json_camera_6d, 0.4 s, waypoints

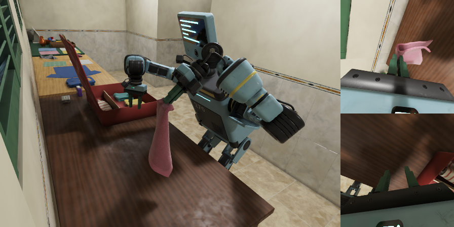R -190 -41 1085, -9 92 38, -96 -19 23, 40. L -8 -42 680, -70 71 7, 48 40 78, 4. Base. Camera 654, 6 -89 -45
{"right": {"position": [-0.190, -0.041, 1.085], "rotation": [-0.282, 0.342, -0.896, -0.955, -0.187, 0.229], "gripper": 0.040}, "left": {"position": [-0.008, -0.042, 0.680], "rotation": [-0.523, -0.581, 0.624, 0.483, 0.400, 0.779], "gripper": 0.004}, "base": [0.000, 0.000, 0.000]}

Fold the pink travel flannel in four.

{"right": {"position": [-0.190, -0.040, 1.080], "rotation": [-0.286, 0.291, -0.913, -0.953, -0.188, 0.238], "gripper": 0.040}, "left": {"position": [-0.011, -0.045, 0.684], "rotation": [-0.534, -0.578, 0.617, 0.477, 0.397, 0.784], "gripper": 0.004}, "base": [0.000, 0.000, 0.000]}
